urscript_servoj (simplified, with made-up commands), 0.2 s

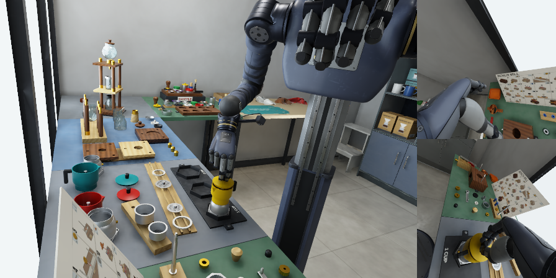R joints -47 16 1 136 21 -51 -16, 246 -209 143, 0 0 -100, 92 38 0, 5, tips 15 37 124, 23 56 125, 6 58 125, -10 43 56, -22 42 51. L joints 88 16 -63 84 51 -97 55, 630 39 536, 0 0 -100, -100 0 0, 96, tips 15 12 123, 21 -106 124, 4 -106 125, -13 -107 122, -28 -104 102. Torso joints 900. Base. Camera 949 86 538, -83 -43 -35, -50 86 11
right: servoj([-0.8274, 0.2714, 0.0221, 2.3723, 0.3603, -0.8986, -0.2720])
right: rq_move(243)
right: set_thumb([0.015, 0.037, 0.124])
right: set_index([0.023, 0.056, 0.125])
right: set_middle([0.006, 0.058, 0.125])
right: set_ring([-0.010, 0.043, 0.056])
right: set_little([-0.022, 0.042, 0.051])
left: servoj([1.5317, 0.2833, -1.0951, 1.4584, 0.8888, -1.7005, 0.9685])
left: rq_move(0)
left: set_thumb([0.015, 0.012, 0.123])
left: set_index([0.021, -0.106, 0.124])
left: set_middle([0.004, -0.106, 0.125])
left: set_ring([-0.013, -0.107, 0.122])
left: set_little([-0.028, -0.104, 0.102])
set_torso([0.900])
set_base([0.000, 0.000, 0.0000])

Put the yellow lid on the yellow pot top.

right: servoj([-0.8241, 0.2689, 0.0162, 2.3559, 0.3574, -0.8860, -0.2761])
right: rq_move(255)
right: set_thumb([0.017, 0.056, 0.117])
right: set_index([0.022, 0.047, 0.122])
right: set_middle([0.005, 0.047, 0.120])
right: set_ring([-0.010, 0.042, 0.056])
right: set_little([-0.021, 0.042, 0.051])
set_base([0.000, 0.000, -0.0001])
